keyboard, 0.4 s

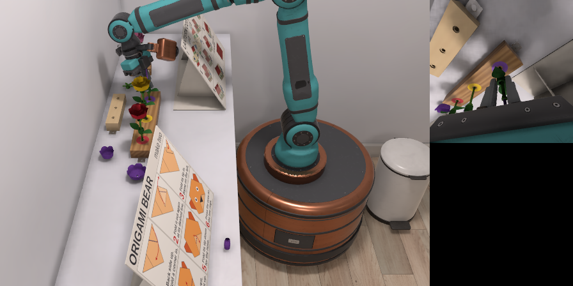R -238 959 1350, 29 94 -17, 50 0 87, 19. Base. Camera 1048, 0 67 74, 100 0 0

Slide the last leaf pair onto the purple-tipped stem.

> z10
